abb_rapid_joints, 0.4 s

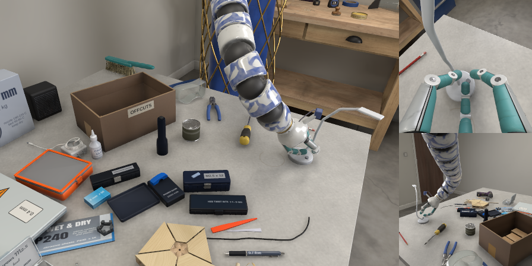R joints 37 17 -13 2 28 -27 17, 747 -117 818, -6 73 -68, 74 -42 -52, 19, tips 0 -16 147, 16 9 147, -15 9 147. Torso joints 773. Camera 1385 -672 1389, -78 25 -57, 27 96 4
MoveAbsJ [37.5,17.1,-12.7,2.3,28.5,-27.4,17.1], vmax, fine, tool0;
g_MoveTo 19.1;
Set_thumb [0.0,-16.5,146.9];
Set_index [15.8,9.4,147.1];
Set_middle [-15.4,8.9,146.9];
Set_torso [773.3];

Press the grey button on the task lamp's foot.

MoveAbsJ [26.0,17.8,-6.5,1.3,36.8,-26.6,12.7], vmax, fine, tool0;
g_MoveTo 2.0;
Set_thumb [0.0,-6.8,146.9];
Set_index [7.9,4.7,147.1];
Set_middle [-7.5,4.3,147.0];
